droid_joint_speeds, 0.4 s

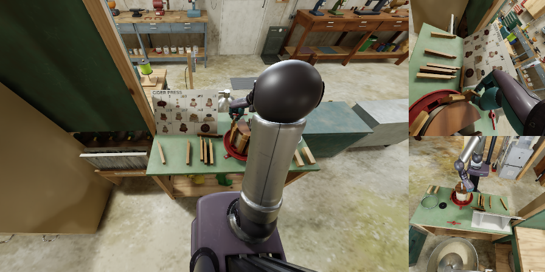R joints -5 24 -27 99 51 62 -104, 516 -29 242, -2 -6 -100, 53 85 -6, 0, tips 15 39 124, 16 58 126, 6 45 63, -10 43 56, -22 42 51. Torso joints 696. Base. Camera 16 151 773, 59 -2 -81, -3 -100 0

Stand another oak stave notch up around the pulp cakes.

[0.12, 0.09, -0.04, 0.00, 0.17, 0.13, -0.21, 0.99, -0.003, -0.016, 0.004, -0.003, 0.016, 0.006, 0.000, 0.000, 0.000, 0.000, 0.000, 0.000, 0.000, 0.000, 0.000, -0.001, 0.000, 0.000, 0.000]
